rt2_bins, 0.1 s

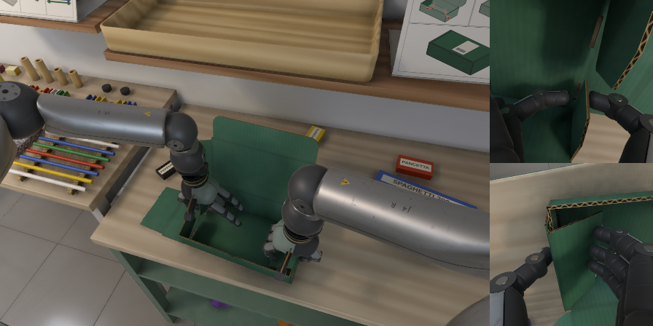R 485 -159 62, 15 9 -98, 2 100 10, 40, tips 0 -29 145, 23 33 146, 0 29 146, -23 28 146. L 548 90 27, 6 -1 -100, -10 99 -2, 18, tips 0 26 128, 23 -94 136, 0 -10 129, -23 -89 139. Base. Camera 142 -216 763, 61 27 -75, 35 -94 -6

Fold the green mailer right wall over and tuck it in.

0 128 128 128 128 128 128 179 128 128 128 128 128 128 128 128 128 128 128 128 127 128 137 128 128 128 168 128 131 131 128 128 128 128 124 128 128 126 126 128 128 128
